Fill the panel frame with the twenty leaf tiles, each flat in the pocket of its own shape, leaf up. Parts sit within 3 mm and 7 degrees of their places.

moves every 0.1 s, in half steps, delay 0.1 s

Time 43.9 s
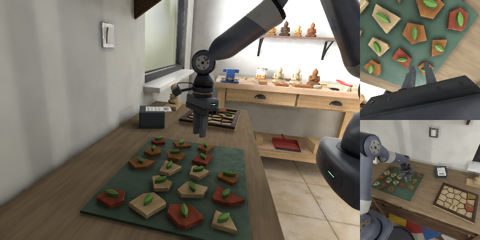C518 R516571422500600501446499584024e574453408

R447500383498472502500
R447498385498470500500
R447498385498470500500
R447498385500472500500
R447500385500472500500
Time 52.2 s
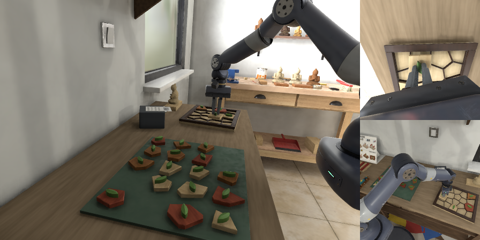C518 R543575506500600500400500506012e586469450

hold
hold
R500510498
R500520500
R500526500
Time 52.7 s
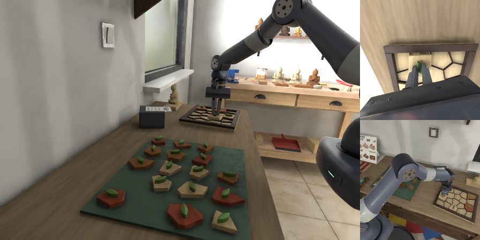C518 R543577506500600500400500506012e586470451

R500526500
R500518498
R502510498
R502504498
hold
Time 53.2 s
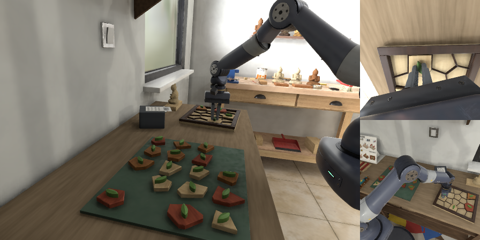C518 R543582506500600500400500506012e585473452

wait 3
R502500498500500500512
hold
hold
R500498500
R500488500
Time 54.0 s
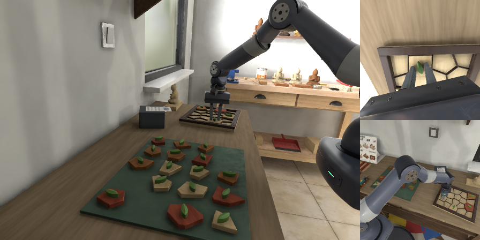C518 R543582506500600500400500506024e585473452

R500470498
R491456478500496500500
R473448445500488500500
R456456417502480500500
R448476399500476500500
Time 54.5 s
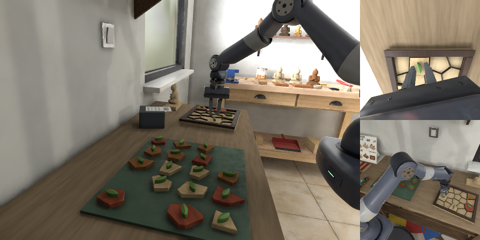C518 R539573498500600500400500500024e584465444

R443494391500474500500
R441498391500474500500
R441498391500474500500
R443500391498476500500
R441500389498474500500
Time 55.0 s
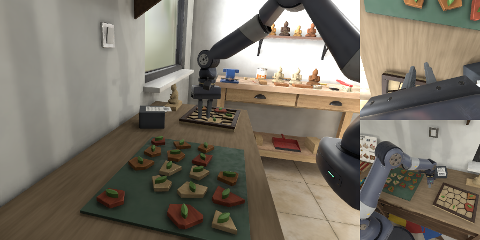C518 R523571469500600501403501476024e576460429

R441498391500474500500
R441498391500474502500
R443498391498474502500
R444498393498474500500
R441498391500474500500
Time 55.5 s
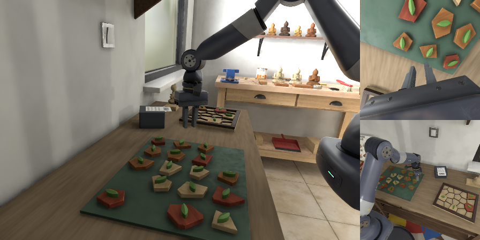C518 R508571442500600500410500455024e570460417

R444500393500474500500
R444500393498474500500
R443498391498474502500
R444498393498476502500
R444498393500476500500
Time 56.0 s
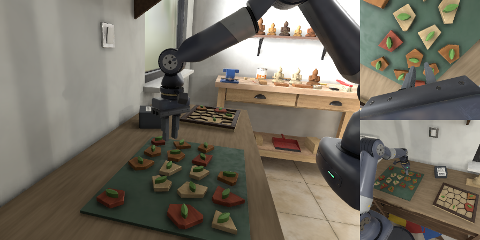C518 R492571412500600500424500435024e561465402

R441500391500474500500
R443498391498474502500
R444498395498474502500
R446500395500474500500
R448504401500476500500
